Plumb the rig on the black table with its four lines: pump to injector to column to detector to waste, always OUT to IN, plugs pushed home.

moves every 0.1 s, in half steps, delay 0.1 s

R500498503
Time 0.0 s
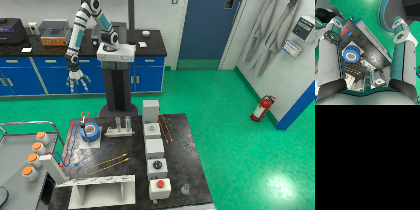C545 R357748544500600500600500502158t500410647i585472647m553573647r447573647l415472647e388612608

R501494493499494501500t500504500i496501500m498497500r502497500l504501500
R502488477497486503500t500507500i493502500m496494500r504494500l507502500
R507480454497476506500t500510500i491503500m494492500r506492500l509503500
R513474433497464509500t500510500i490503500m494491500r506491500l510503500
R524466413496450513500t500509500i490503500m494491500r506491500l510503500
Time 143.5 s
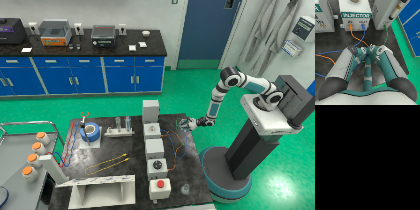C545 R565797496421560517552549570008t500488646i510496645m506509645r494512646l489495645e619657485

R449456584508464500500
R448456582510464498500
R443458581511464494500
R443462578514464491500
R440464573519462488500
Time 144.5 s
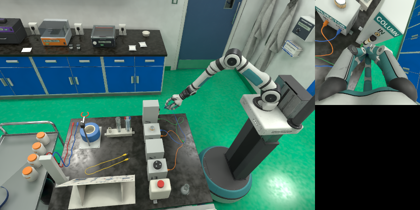C545 R538781529432572490509522597008t500488646i510496645m506509645r493512646l489495645e630649515

R489498500
hold
R501498499
hold
hold
hold
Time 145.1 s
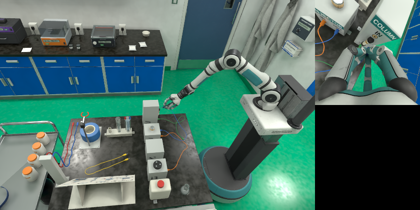C545 R536781529432573490509522597008t500488646i510496645m506509645r493512646l489495645e629649515

R489498498501494501500
R473498497500488500500
R472500495500490500500
R480500498500494500500
R486496498
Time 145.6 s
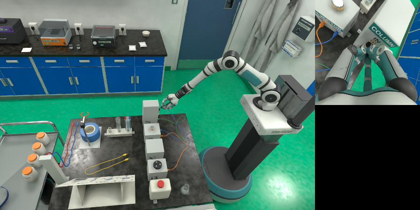C545 R530781528433573486502521598008t500488646i510496645m506509645r493512646l489495645e627653515

R491496497
R491498497
R493498499
R496498499
hold
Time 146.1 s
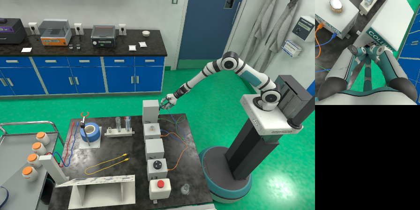C545 R528781528433573485502521598008t500488646i510496645m506509645r493512646l489495645e627654515

hold
hold
R497496497500504500500t500502499i499501499m499498499r501496498l502502499
R496496499500510500500
R496496499501512501500
R497496497500510503500
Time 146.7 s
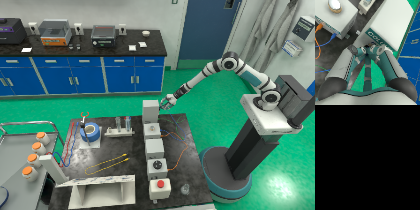C545 R528781528433573489506521598009t500488646i511496645m507509645r492513646l487496646e626653513

R491494497499506510500r501496498
R486490498498502517500
R486490498496500519500
R483488498498500520500
R479488496l506501497
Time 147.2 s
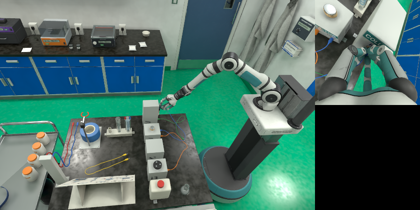C545 R526780528426566490508524597010t500489646i511497645m506509645r490513647l484496647e626655514

R476488497
R480490498
R482490499
R480492501
R483494501
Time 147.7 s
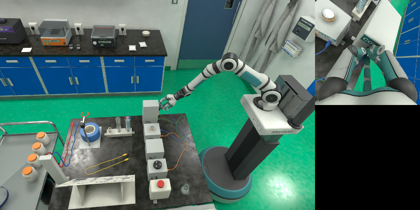C545 R525780527424564490507524597011t500489646i511497645m506509645r488514647l482495647e626655514

R493500502l509502497
R506506503
R511506502
R513504501
R511502502
